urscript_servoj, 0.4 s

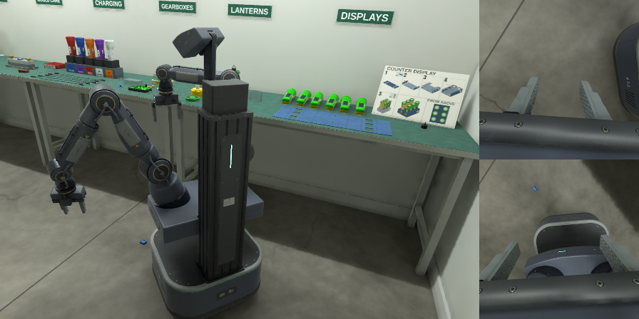R joints -37 31 19 74 -21 94 56, 373 55 784, 0 0 -100, 0 -100 0, 110. L joints 100 8 15 117 17 41 -118, 136 521 511, 25 -8 -97, -32 -95 0, 56. Torso joints 129. Base. Camera -1072 457 1266, 78 -45 -43, -48 -88 5
servoj([-0.6382, 0.5353, 0.3291, 1.2895, -0.3670, 1.6346, 0.9791]) # right
rq_move(0) # right
servoj([1.7502, 0.1314, 0.2677, 2.0391, 0.2961, 0.7124, -2.0596]) # left
rq_move(126) # left
set_torso([0.129])
set_base([0.000, 0.000, 0.0000])

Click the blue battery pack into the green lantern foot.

servoj([-0.6382, 0.5359, 0.3288, 1.2912, -0.3671, 1.6330, 0.9798]) # right
servoj([1.7006, 0.2371, 0.2972, 2.0659, 0.3005, 0.6083, -2.0724]) # left
set_base([0.000, 0.000, 0.0001])
